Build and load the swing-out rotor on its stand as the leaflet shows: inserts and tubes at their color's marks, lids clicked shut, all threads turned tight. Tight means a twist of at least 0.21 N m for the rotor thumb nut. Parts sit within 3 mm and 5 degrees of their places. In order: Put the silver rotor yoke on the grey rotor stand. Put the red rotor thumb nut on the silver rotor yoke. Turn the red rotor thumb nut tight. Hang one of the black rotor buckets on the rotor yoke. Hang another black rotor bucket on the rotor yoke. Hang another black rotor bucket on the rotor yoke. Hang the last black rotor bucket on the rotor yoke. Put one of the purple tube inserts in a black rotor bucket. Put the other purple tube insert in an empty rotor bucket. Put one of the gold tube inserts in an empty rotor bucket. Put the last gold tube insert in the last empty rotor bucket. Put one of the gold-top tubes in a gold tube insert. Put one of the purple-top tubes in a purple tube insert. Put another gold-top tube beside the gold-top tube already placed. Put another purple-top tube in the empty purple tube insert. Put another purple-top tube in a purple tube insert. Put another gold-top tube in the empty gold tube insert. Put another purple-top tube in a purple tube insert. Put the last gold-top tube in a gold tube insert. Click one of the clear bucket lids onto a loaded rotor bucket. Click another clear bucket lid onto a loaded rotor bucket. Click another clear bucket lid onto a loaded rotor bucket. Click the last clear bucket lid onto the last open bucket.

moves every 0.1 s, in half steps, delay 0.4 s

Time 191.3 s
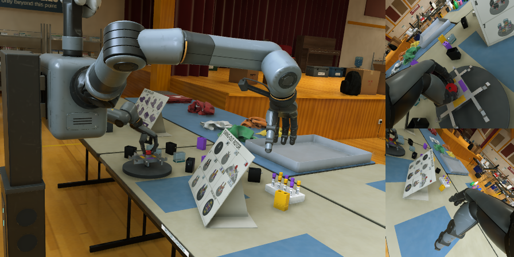C513 R561558485500600500544500590096t517487622i529606623m506607625r482607621e467503451 L458629677499600499405499470020t518472624i525436624m506435624r487460561e348558665

R499500498 L503500501499566498500t499460481m500518492r500499498
L502500499500572500500
R499498503 L502498499498592501500t495460481r500499499e548562506
L501498497497608499500
L501498495497600499500t493461481i498522491
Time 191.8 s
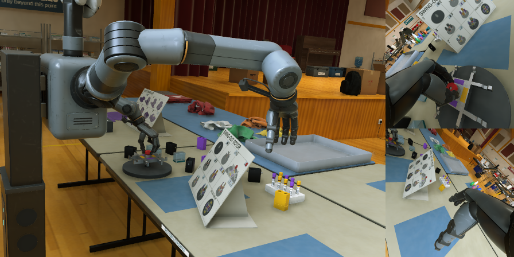C513 R562558485500600500544500590096t517487622i529606623m506607625r482607621e467503451 L458629677499600499405499531020t524472623i525435624m506437624r487459558e357544673

L501498495500578500500
L501498497500546500500t489462481i498521492
R499500498
hold
Lt493461481m500516492
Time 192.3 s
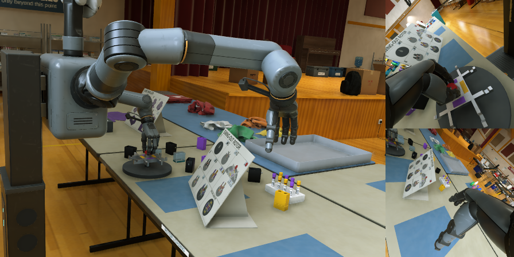C513 R562558486500600500544500590096t517487622i529606623m506607625r482607621e467503451 L458629678499600500456499590019t525471623i525433624m506437624r486458557e371557674

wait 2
Lt495471489i499517495m500511495
Lt498491498i500505499m500504499
Lt500501500i500499500m500499500
Lt500501500i500499500
Lt499501500i500498500m500498500
